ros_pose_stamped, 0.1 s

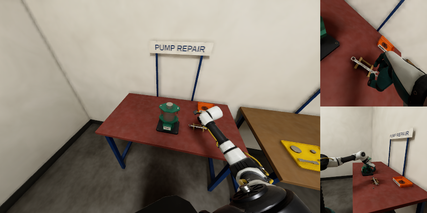R 479 -557 115, 0 0 -100, 83 -56 0, 11, tips 17 28 106, 18 66 108, 7 43 74, -10 40 66, -22 39 60. Base. Camera 72 -39 733, 73 -30 -62, -38 -92 0
pose: {position: {x: 0.4791, y: -0.5572, z: 0.1151}, orientation: {x: -0.882, y: -0.470, z: 0.001, w: 0.001}}
gripper: {position: 0.0110}
thumb: {thumb_x: 0.0175, thumb_y: 0.0284, thumb_z: 0.1063}
index: {index_x: 0.0176, index_y: 0.0657, index_z: 0.1077}
middle: {middle_x: 0.0065, middle_y: 0.0431, middle_z: 0.0739}
ring: {ring_x: -0.0096, ring_y: 0.0403, ring_z: 0.0662}
little: {little_x: -0.0216, little_y: 0.0391, little_z: 0.0598}
base: {forward: 0.0000, left: 0.0000, turn_left: 0.000}

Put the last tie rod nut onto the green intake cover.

pose: {position: {x: 0.4511, y: -0.5942, z: 0.0778}, orientation: {x: -0.893, y: -0.449, z: 0.002, w: 0.002}}
gripper: {position: 0.0107}
thumb: {thumb_x: 0.0174, thumb_y: 0.0287, thumb_z: 0.1063}
index: {index_x: 0.0176, index_y: 0.0651, index_z: 0.1076}
middle: {middle_x: 0.0065, middle_y: 0.0431, middle_z: 0.0740}
ring: {ring_x: -0.0096, ring_y: 0.0403, ring_z: 0.0663}
little: {little_x: -0.0215, little_y: 0.0391, little_z: 0.0598}
base: {forward: 0.0000, left: -0.0001, turn_left: 0.000}
